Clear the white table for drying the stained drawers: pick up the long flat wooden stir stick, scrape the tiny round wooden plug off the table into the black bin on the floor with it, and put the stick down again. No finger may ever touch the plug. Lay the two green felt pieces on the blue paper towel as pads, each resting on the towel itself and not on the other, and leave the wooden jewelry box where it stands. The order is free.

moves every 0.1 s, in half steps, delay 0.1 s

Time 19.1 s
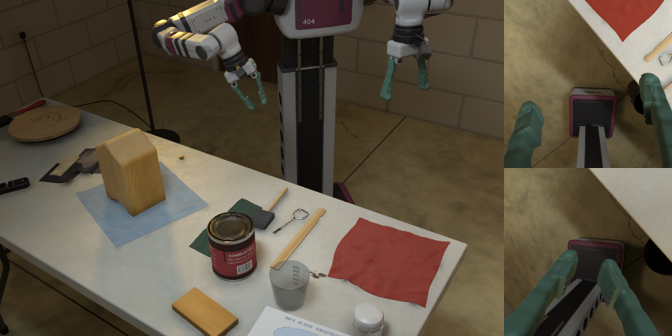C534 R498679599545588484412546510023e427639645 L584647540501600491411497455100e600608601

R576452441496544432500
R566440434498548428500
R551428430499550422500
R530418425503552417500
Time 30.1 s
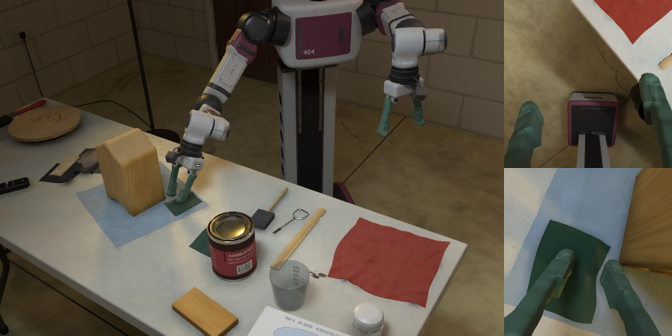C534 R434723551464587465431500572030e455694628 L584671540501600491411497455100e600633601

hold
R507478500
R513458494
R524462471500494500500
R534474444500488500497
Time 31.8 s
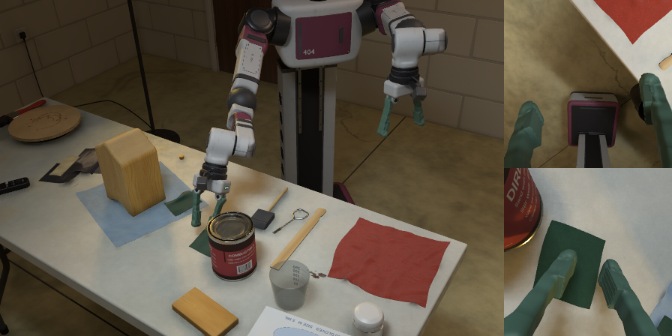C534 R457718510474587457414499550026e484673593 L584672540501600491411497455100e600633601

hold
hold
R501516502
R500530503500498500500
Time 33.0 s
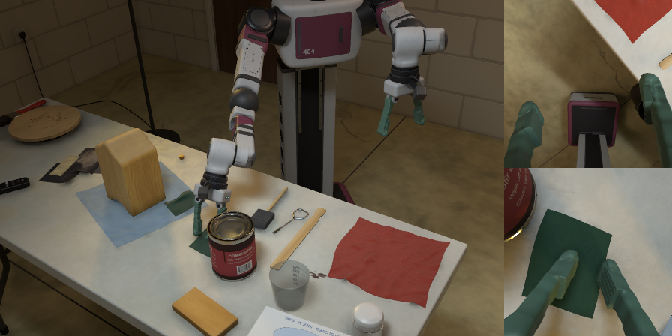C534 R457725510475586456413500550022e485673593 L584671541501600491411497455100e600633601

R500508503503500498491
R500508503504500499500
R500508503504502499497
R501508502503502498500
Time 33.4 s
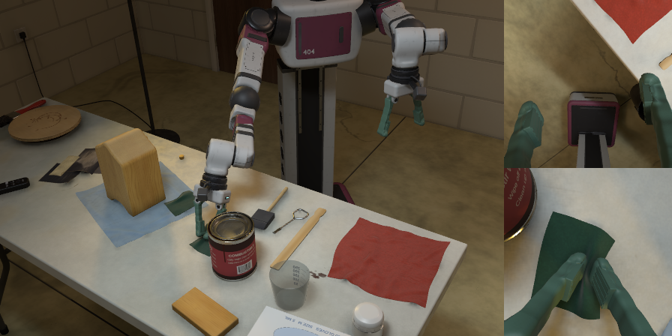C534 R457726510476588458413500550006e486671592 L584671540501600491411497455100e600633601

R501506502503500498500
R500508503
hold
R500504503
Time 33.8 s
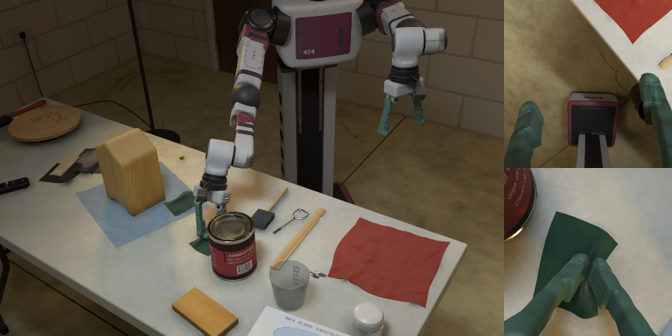C534 R457726510477588460413500550002e487669591 L584671540501600491411497455100e600633601

R498490501
R497470500498500501500
R498450501497500502500
R501440502495500503500
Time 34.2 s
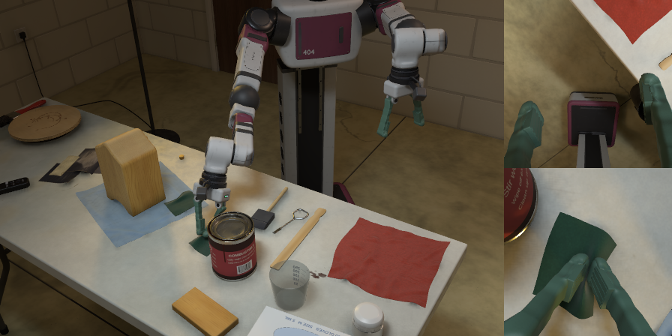C534 R457724510477589460413500550002e485671592 L584672540501600491411497455100e600633601

R500446500
R500462500498500501500
R500480500498500501500
hold
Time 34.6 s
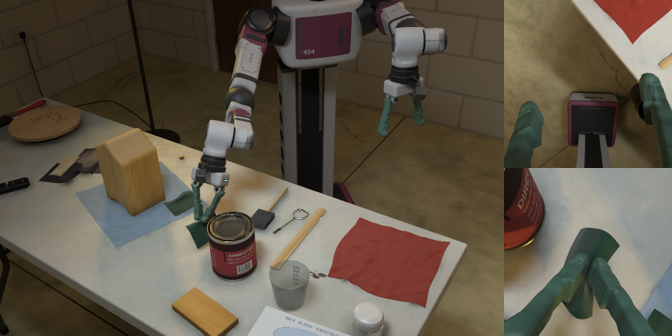C534 R457712510475587457413500550002e482673594 L584671540501600491411497455100e600633601

hold
hold
R479500508502506506500
R453502516502512513500
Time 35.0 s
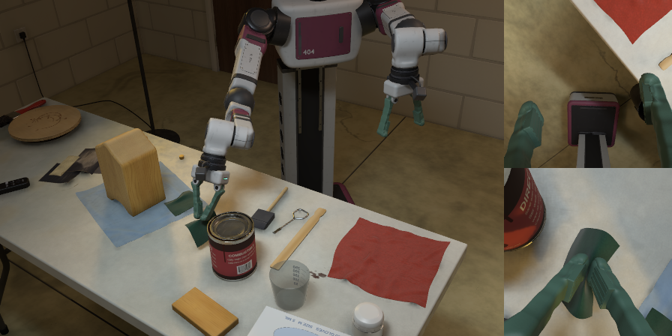C534 R456711511474586457414499550002e482673594 L584671540501600491411497455100e600633601

R432502526503518518500
R419502530503520522500
R414502534505522524500
R412502535506524525500
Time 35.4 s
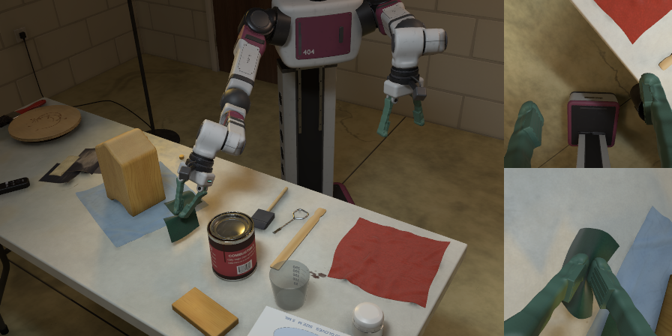C534 R443712516459583463421488560002e479674595 L584672540501600491411497455100e600633601

R417504532504522527500
R426508528503520522500
R452524522502512513500
R475538517
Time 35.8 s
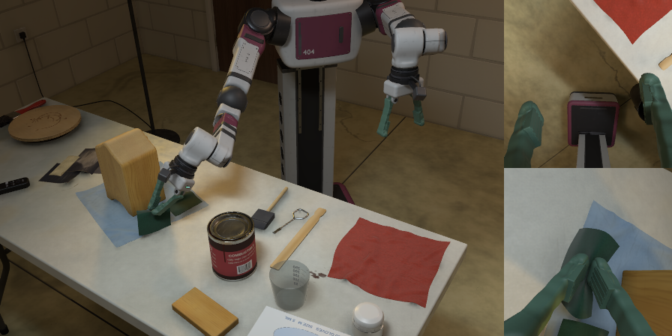C534 R423714523438574475437471572002e477672595 L584671540501600491411497455100e600633601

R482538520
R480528524
R480522524
R483518522500500500513
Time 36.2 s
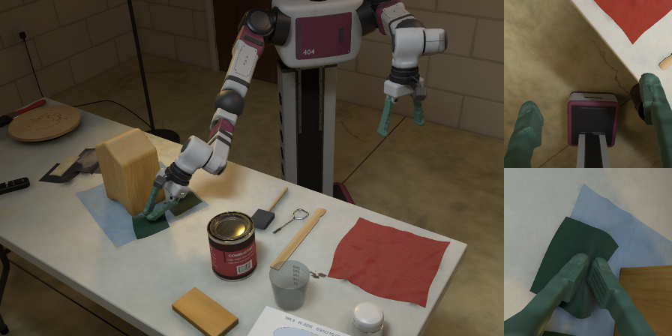C534 R419721528437574475438471572002e474677598 L584672540501600491411497455100e600633601

R489510515
R495500506500500500528
R498496501
R500498503
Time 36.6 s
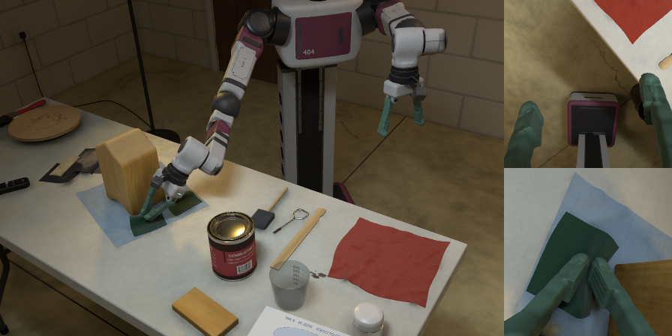C534 R417723530437574475437471572002e471680601 L584671540501600491411497455100e600633601

R500498503
R498498501
hold
hold
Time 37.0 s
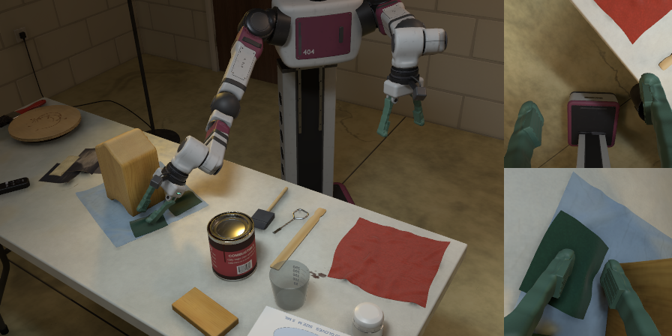C534 R416723531437574475438471572030e471680602 L584671540501600491411497455100e600633601

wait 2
R504476495
R511452492
R536446489502498496500
R565452488503496490500
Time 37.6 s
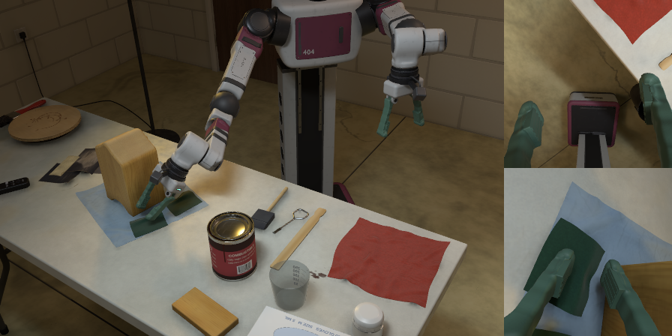C534 R417717530437574475437471572030e470679601 L584672540501600491411497455100e600633601

R590464488504496488500
R602478489504494488500
R605482489505494487500
R607482488504494485500
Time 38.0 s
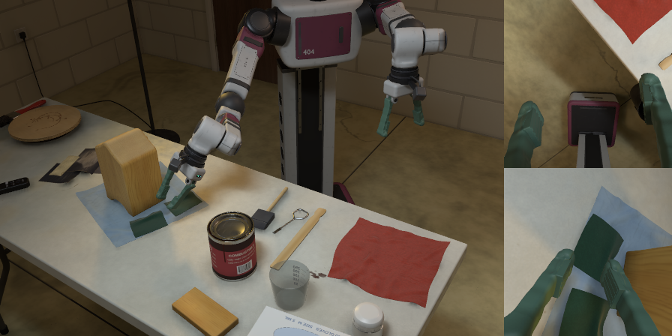C534 R435709527444579474432475569030e476680599 L584671540502600491411497455100e600633601

R608482490504494485500
R606480491504494485503
R605480489504494485503
R607482488504494485503
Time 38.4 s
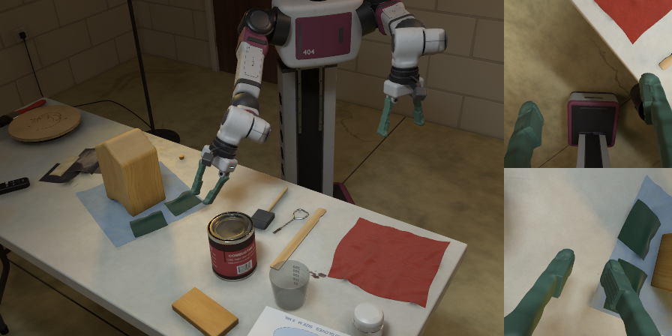C534 R456706525453584474427479566030e486679596 L584672540502600491411497455100e600633601

R607482488504494485503
R605480489504494485500
R605480489504494485500
R606482491504494485500
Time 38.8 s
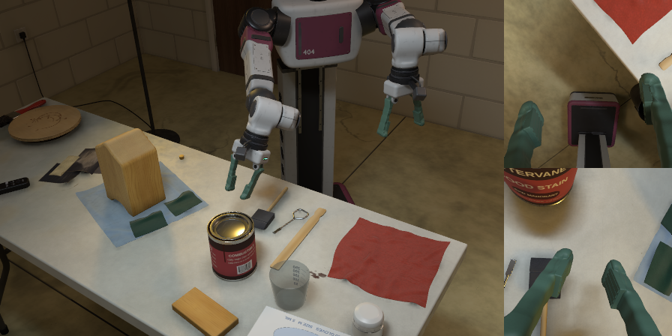C534 R480701522464590475422486562033e499673592 L584672540502600491411497455100e600633601

R605480492504494485500
R604480491504492485500
R602480489504492485500
R596482491504494488500
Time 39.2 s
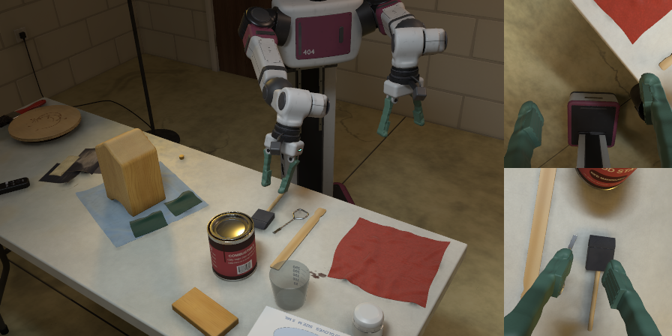C534 R506696520477594477418494557033e511664590 L584672540502600491411497455100e600633601

R577484492502496489500
R555488495501496492500
R528494498
R506498498
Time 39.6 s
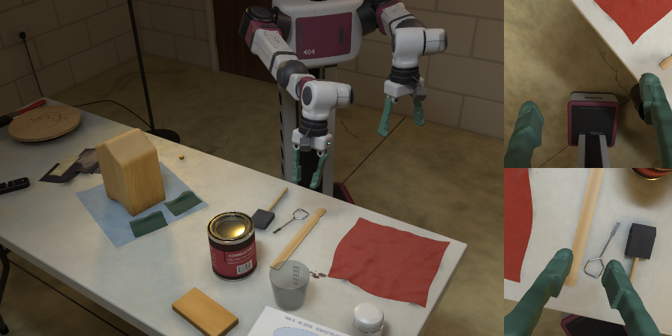C534 R524693518485596478416499554033e521652589 L584672540501600491411497455100e600633601

R499500498499500498500
hold
hold
hold
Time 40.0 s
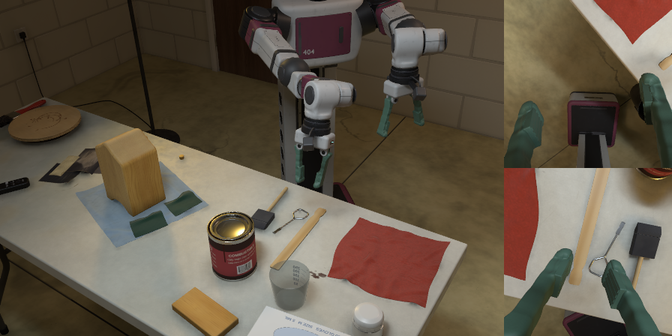C534 R525693518486596478416500554033e521651589 L584672540501600491411497455100e600633601

R500508500e500508500 L500508500e498508501
R500524500e500522500 L500522500e498522501
R500538500e500536500 L500538500e500536500
R500548500e500544500 L500548500e500548500
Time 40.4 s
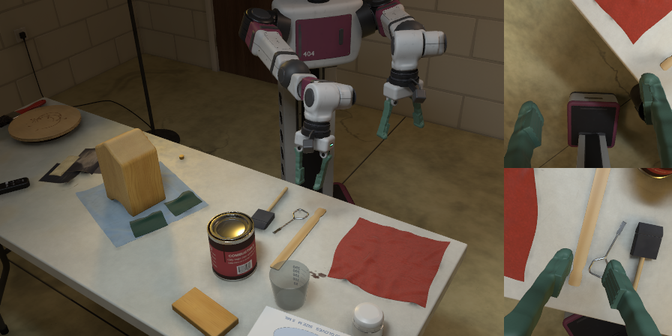C534 R525694518486596478416500554033e521653589 L584673540501600491411497455100e600635601

R500552500e500546500 L500552500e502554499
R500542500e500540500 L500542500e500544500
R500536500e500538500 L501536502e500538500
R500536500e500540500 L501538502e500538500
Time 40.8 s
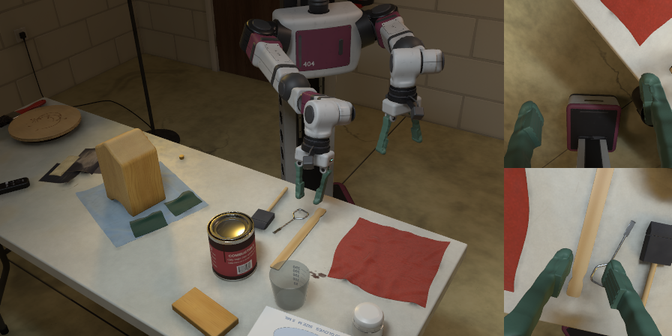C534 R525706518486597478416500553033e521663589 L584685540501600491411497455100e600646601

R500542500e500542500 L500542500e500542500
R500542500e500542500 L500542500e498542501
R500534500e500540500 L500534500e497534500
R500520500e499526498 L498518501e497518500
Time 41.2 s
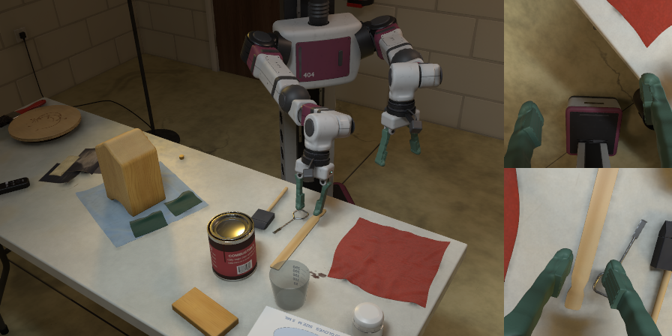C534 R525715518486596478416500553033e521672589 L584694540501600491411497455100e600655601

hold
R500498503
L501500502
hold
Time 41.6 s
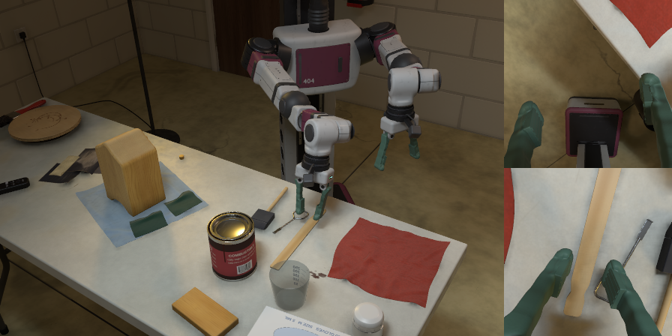C534 R525718518486596478415500553033e521676589 L584696540501600491411497455100e600657601

hold
R498520497500500500503
R497536495500500500503
R498538497500500500503
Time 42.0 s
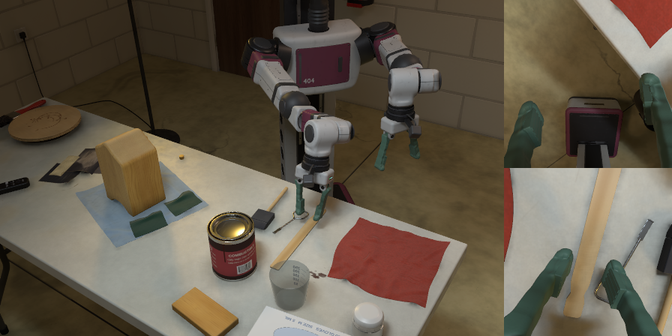C534 R525719518486596478416500553033e521676589 L584696540501600491411497455100e600658601

R500530497500500500503
R500524500
R500518500
R500514500
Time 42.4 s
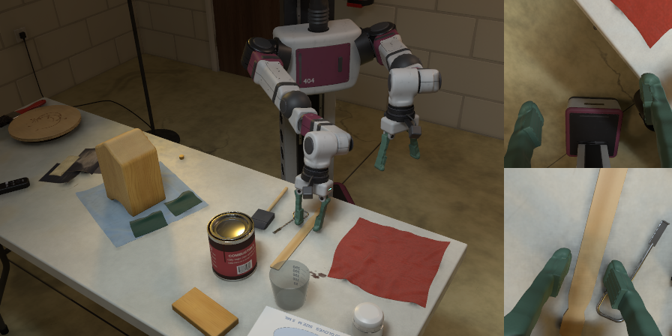C534 R524726517486597478416499554036e521676589 L584696540501600491411497455100e600658601

hold
R500514500502500499490
R500514500502500499490
R500514500502500499490
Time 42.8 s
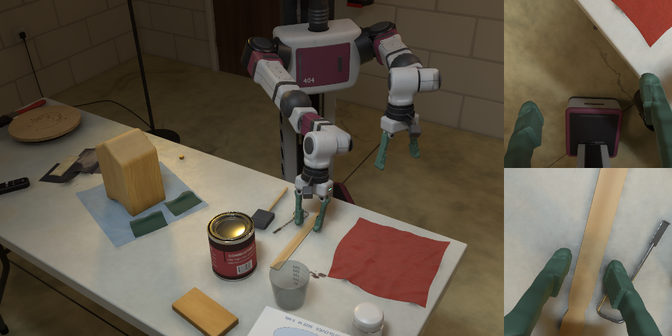C534 R524726517486596477416500554036e522676589 L584696541501600491411497455100e600658601

hold
R502514499502500499485
hold
hold
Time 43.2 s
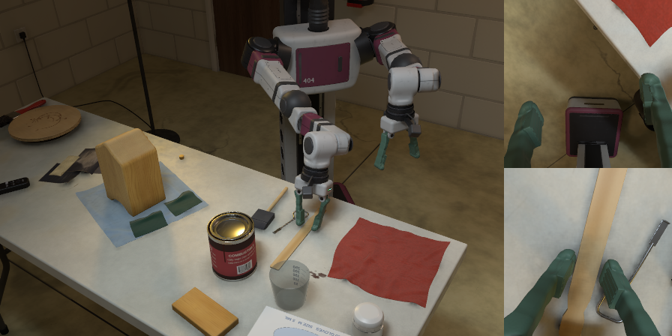C534 R524726517486596478416500554028e522676589 L584696541501600491411497455100e600658601

hold
hold
hold
R500500500
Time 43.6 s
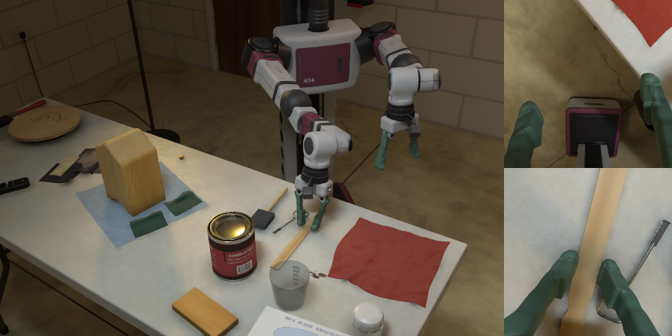C534 R524726517486596478416500553022e522675589 L584696541501600491411497455100e600658601

R500476500500500500494
R499454498
R498446501
R500458503
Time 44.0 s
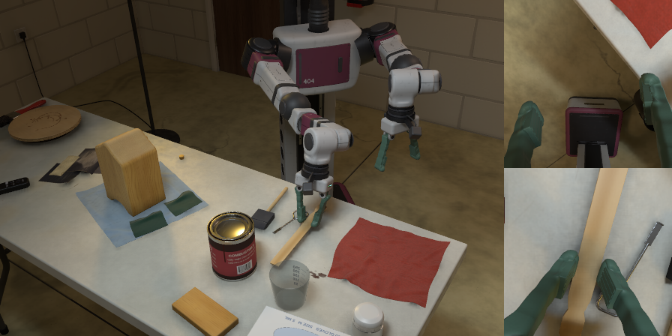C534 R524722517486596478415500553022e521676589 L584697540501600491411497455100e600658601

R501482502
R500498500
hold
hold
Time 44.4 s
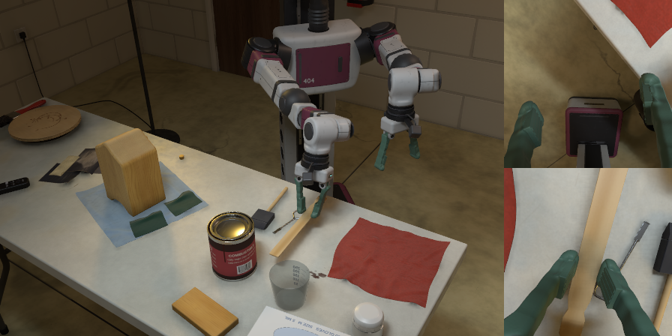C534 R524716517486596478416500553022e521674589 L584696540501600491411497455100e600658601

R500496500 L501496502
R500488500e502482499 L500488500e498486501
R500476500e502470499 L500476500e498474501
R500464500e500462500 L500466500e498464501
